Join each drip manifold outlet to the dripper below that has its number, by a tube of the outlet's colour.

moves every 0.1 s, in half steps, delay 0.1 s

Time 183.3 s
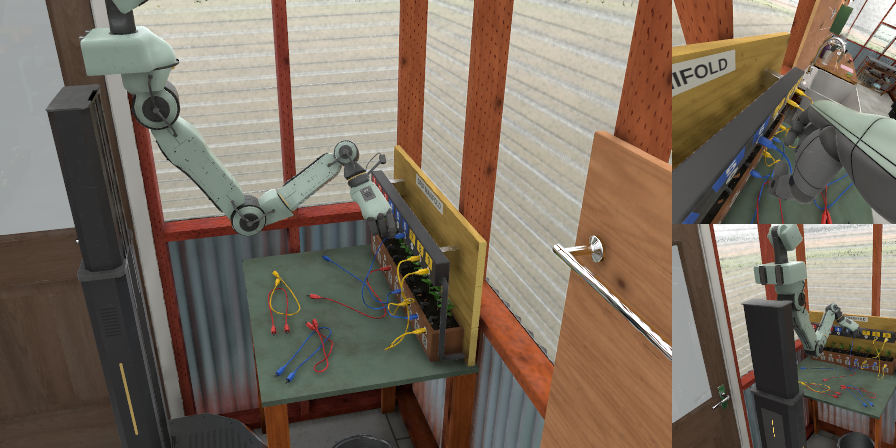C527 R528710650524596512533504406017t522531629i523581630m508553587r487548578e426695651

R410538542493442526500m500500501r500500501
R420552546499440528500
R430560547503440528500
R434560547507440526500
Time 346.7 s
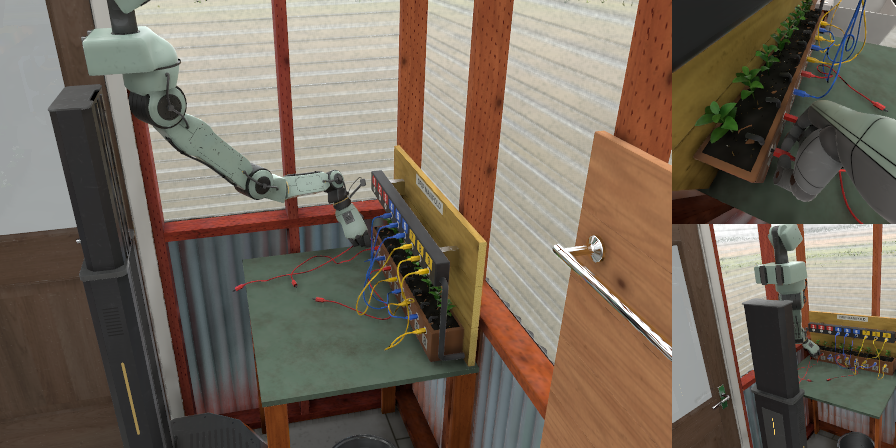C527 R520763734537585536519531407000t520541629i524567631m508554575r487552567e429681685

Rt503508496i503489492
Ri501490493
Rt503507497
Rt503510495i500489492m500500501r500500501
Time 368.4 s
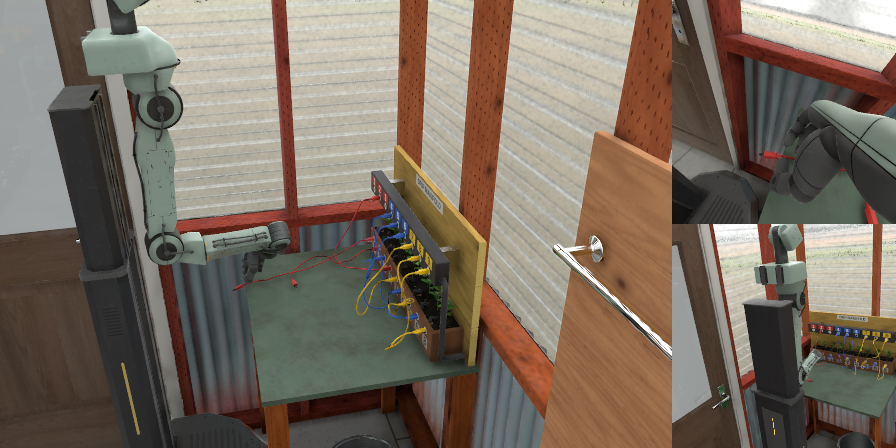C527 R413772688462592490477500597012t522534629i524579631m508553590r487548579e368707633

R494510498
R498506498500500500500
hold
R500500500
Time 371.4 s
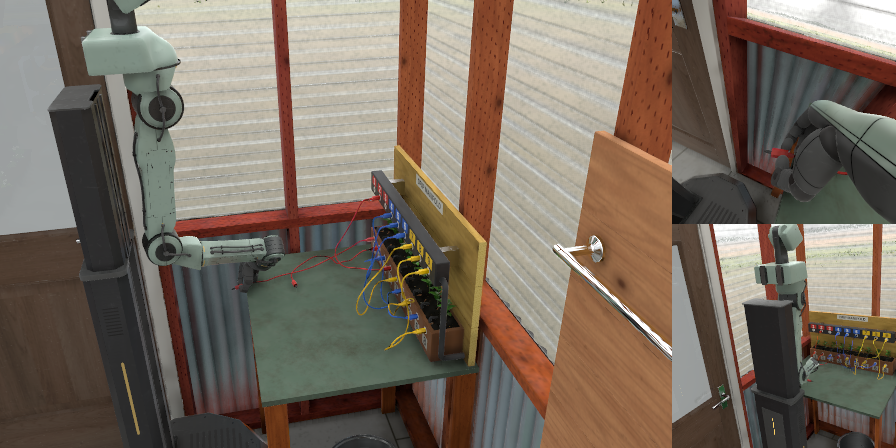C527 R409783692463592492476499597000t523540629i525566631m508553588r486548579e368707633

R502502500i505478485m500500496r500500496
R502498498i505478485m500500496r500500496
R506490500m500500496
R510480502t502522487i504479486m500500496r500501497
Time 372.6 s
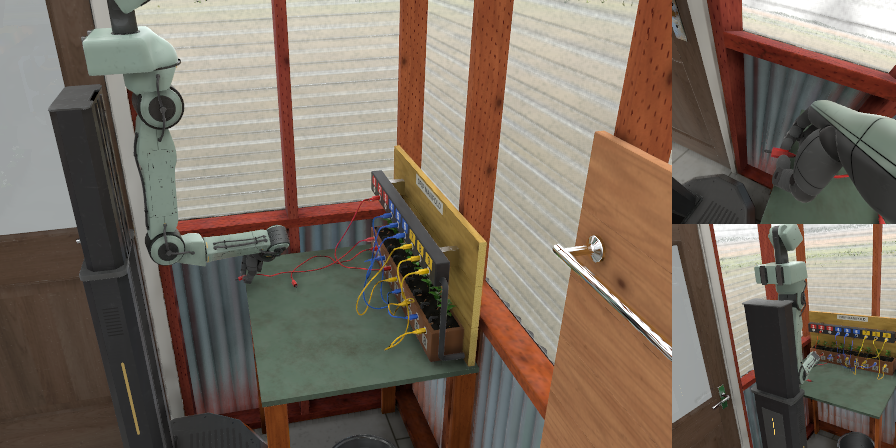C527 R413775692462592491476500597000t522540629i525566631m508553576r486551568e370708633

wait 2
R508486502496502500500
R520472503490506500500
R540462504482514497500
R556458505472522497500
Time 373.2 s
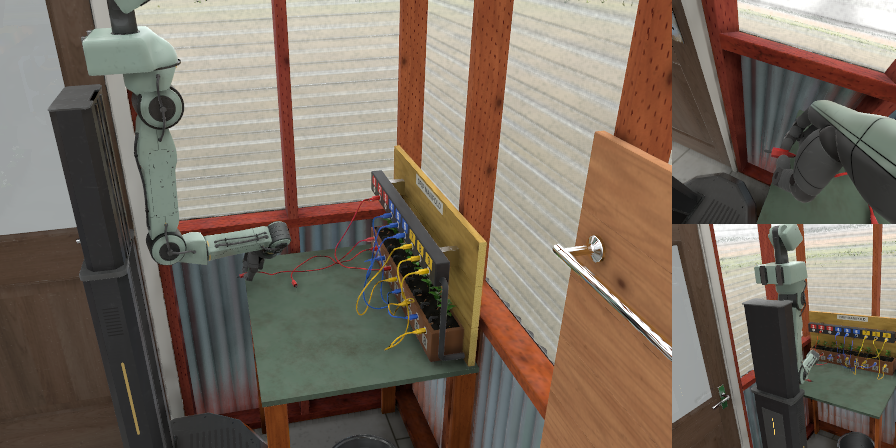C527 R415772693462592488478503598000t522540629i525566631m508553576r486551568e371708634

R570458507464534498500t503515493i502487493m500501500r500501500
R576460510460544498500t504517491i503485491
R574462507462548498500t504519490i503483489
R568464507466552496500t504521488i504481487
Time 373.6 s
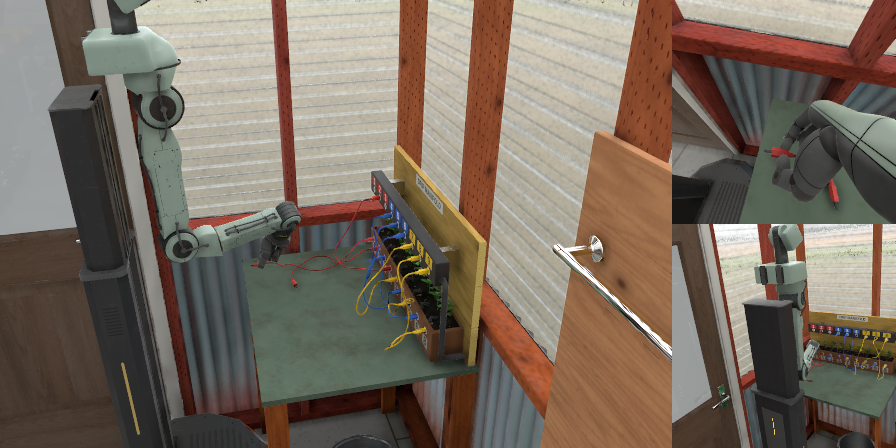C527 R431761694458587474508532594000t522540629i525566631m508554576r486552568e383708640

R562466507468554496500t504523487i505479486
R560468505472554495500t504524486i505478485
R560470505474556493500
R558472503476558493500
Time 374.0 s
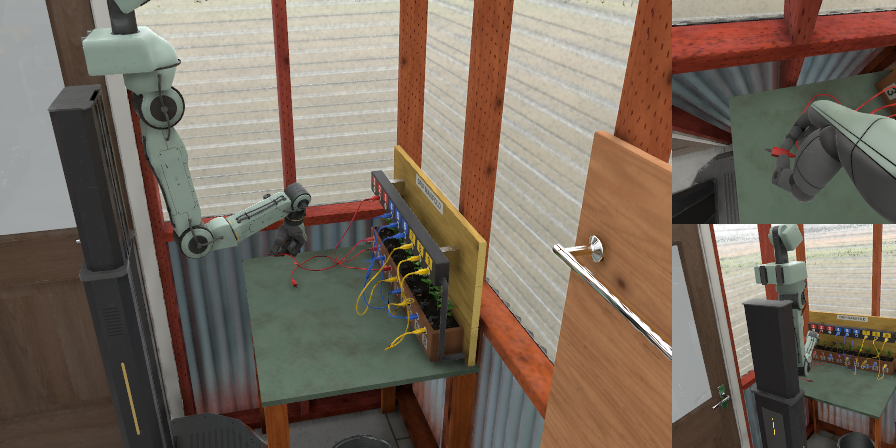C527 R443754695450582473540549577000t522540629i525565630m508554576r486552568e389707643

R558470503478558493500
R556468501480558491500
R556468501483558487500
R556466499485558485500
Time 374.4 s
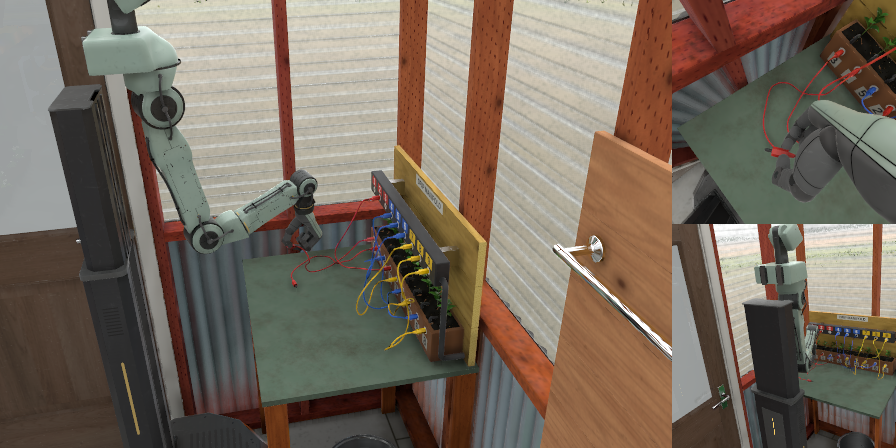C527 R457747696444582486574556537000t522541628i525565630m508554576r486552568e397706648

R556464499485558485500
R556462499487558483500
R558460499489558481500
R556460499491558480500
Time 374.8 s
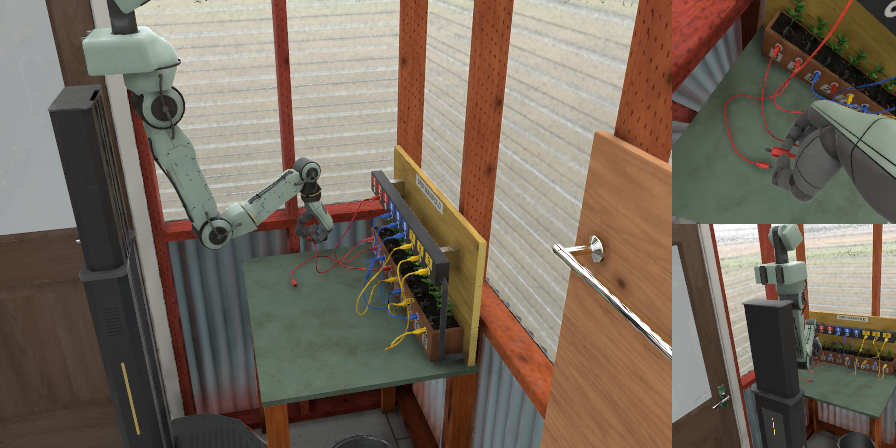C527 R471739696452588501587548494000t522541628i525565630m508554576r486552568e403704652

R556458501493556476500
R556458501493556474500
R556458503495556474500
R554460503499556472500
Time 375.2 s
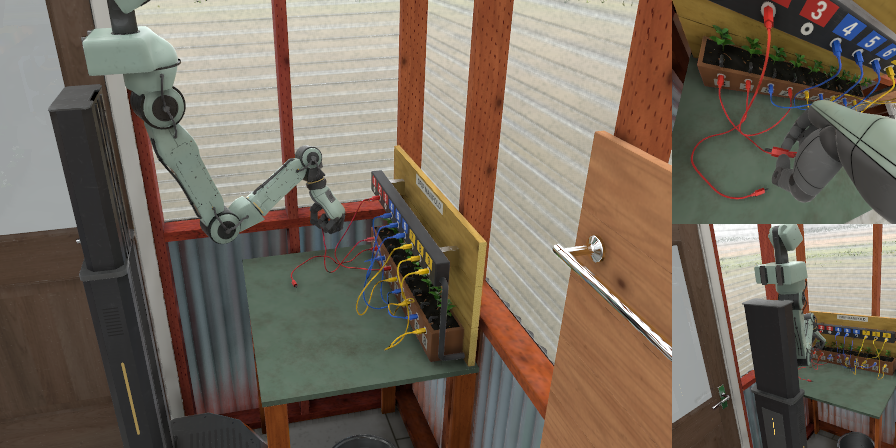C527 R484730696472595514583531453000t522541628i525565630m508554576r486552568e408702657

R554464503502554468500
R554466503504552468500
R554468503506552466500
R556470503506552464500
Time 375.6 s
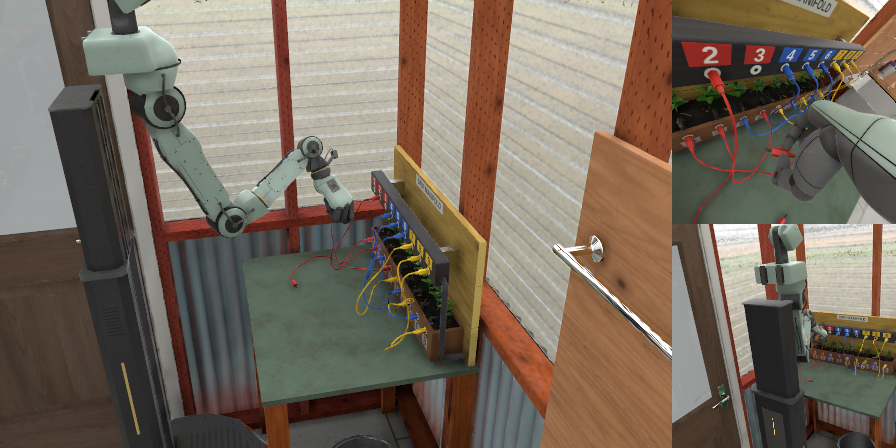C527 R496723697499598521565517426000t522541628i525565630m508554576r486552568e411700660

R556476503508550462500
R556480503510548462500
R554486503512542465500
R548490500511534469500
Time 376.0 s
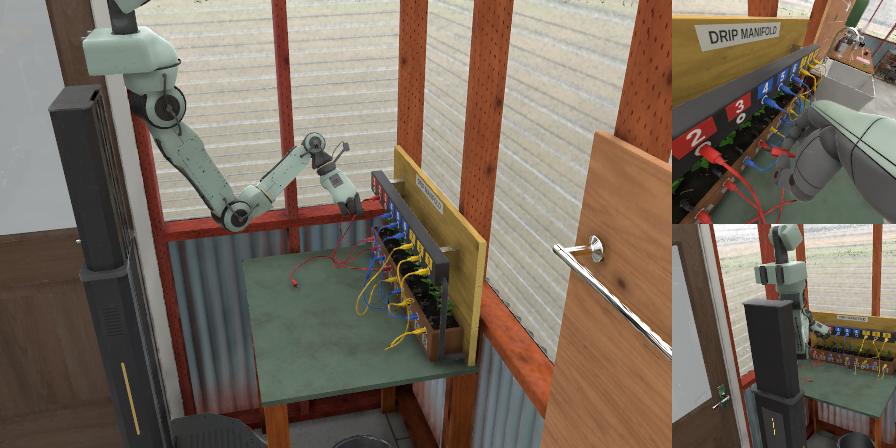C527 R512716698538590520532508405000t522541628i525565630m508554576r486552568e415697666

R542494502509524476500
R534498502505516484500
R522500501502508492500t504522488i505480487
R512500501t503518491i504483490m500500499r500501499
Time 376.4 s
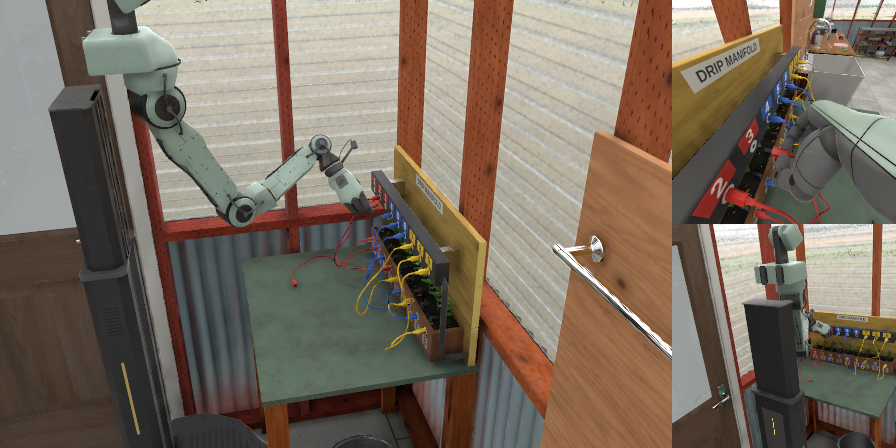C527 R521715698554582517517510402000t522541629i525565630m508554576r486552568e418696668

R504500500t503514494i503487493m500501498r500501498
Rt502512495i502489494
Rm499500500
Rm500499501r500500501
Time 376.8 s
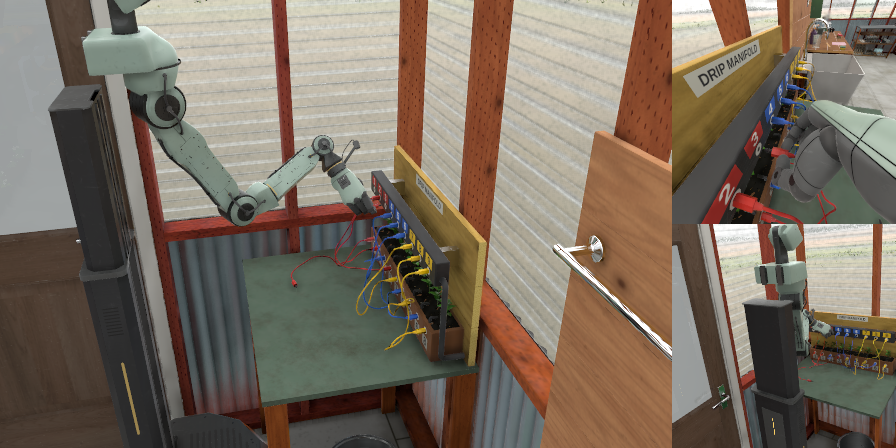C527 R522715698555582517516510402001t522540629i525566631m508555574r486553566e418695668

hold
hold
R504500502500502502500
R510500502500502504500
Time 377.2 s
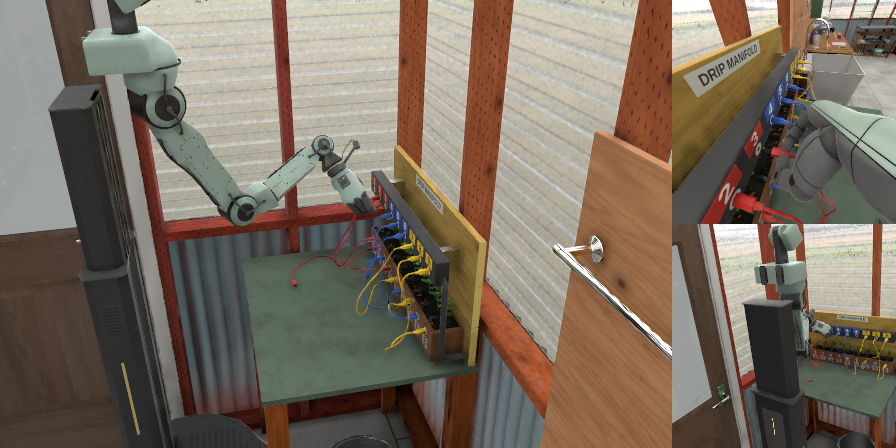C527 R522715698555582517516510402001t522540629i525566631m508554575r486553567e418695668

R512500503
R512500503
R512500503
R510500502
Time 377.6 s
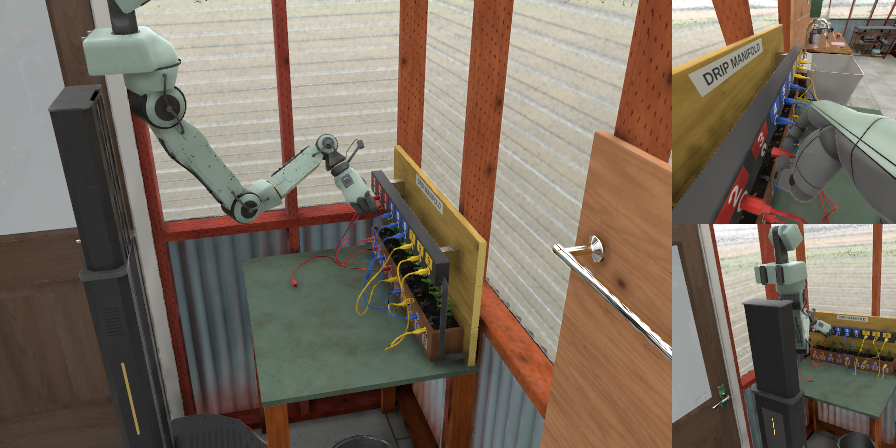C527 R525715699553583517516510402001t522540629i525566631m508554575r486553567e421694670

R508500502
R508498502
R506498502500500500500t503514493i503486492m500500501r500499500
Rt503517492i503484491
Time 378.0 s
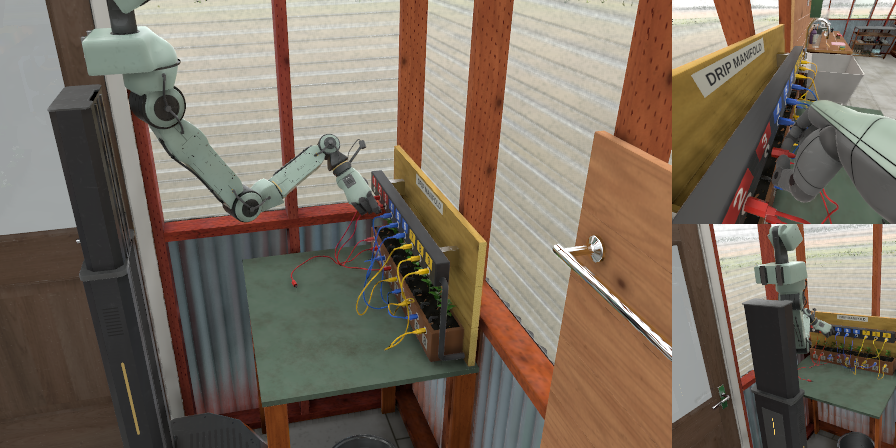C527 R526715699553583517515510402001t522540629i525566631m508554575r486552567e422693670

Rt504519490i504482489
Rt504521489i504480487
Rt504523487i504478485
Rt504524487i505478485
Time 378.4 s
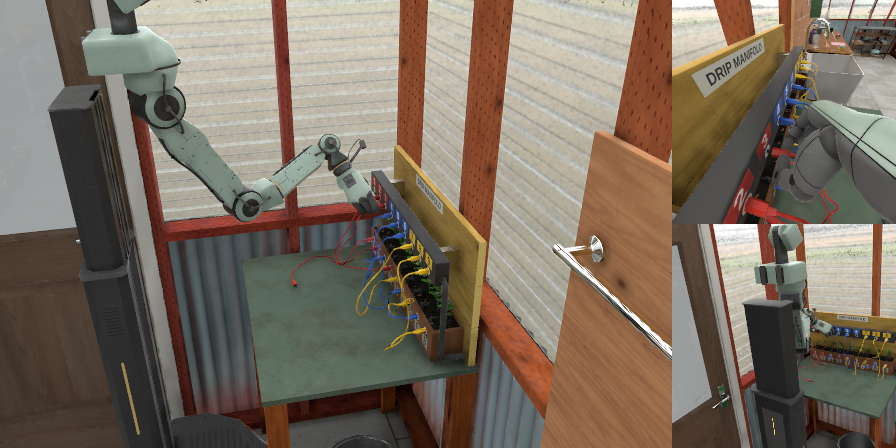C527 R526715699553583517515510402000t522541629i525566631m508554576r486552567e422693670

hold
R506500504
R508502504
R512500505
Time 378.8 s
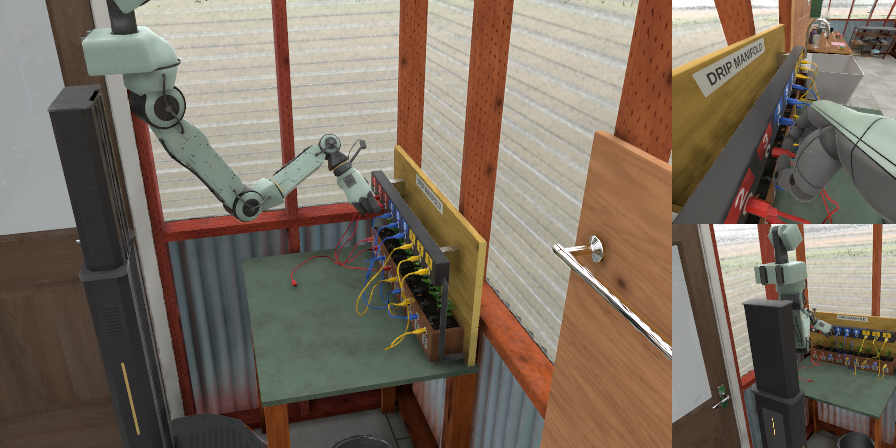C527 R527715699553583516515510402000t522541629i525566631m508554576r486552567e422693670

R514500507
R516500507
R520498509
R524498511
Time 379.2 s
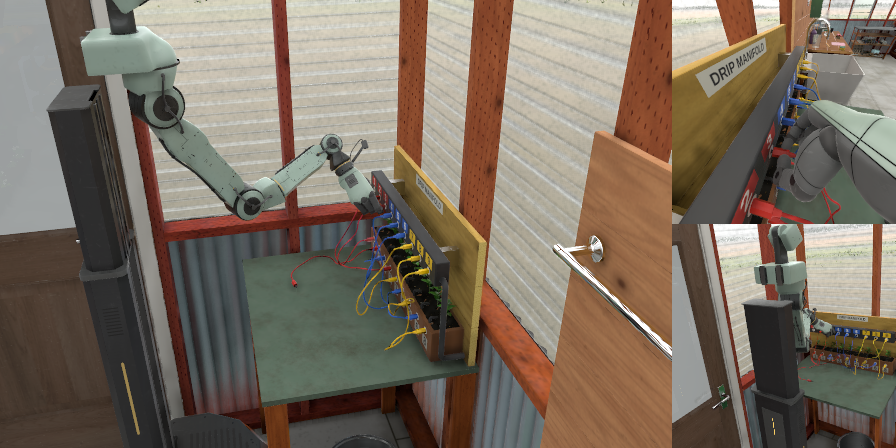C527 R529715700553583516515510402000t521541628i525566631m508554576r486552567e424691671

R524500511
hold
R520500509
hold
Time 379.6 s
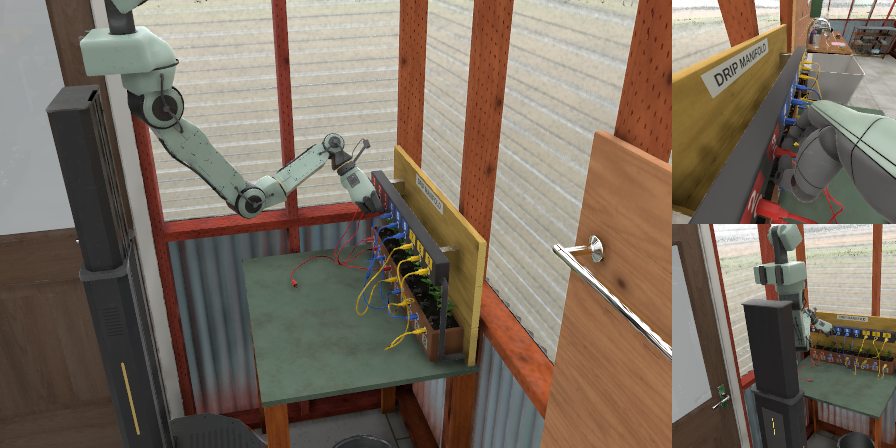C527 R529715700553583516515510402000t519542628i525566631m508554576r486552567e425691672

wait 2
R512500505
R504502502
R500502500
R498502498
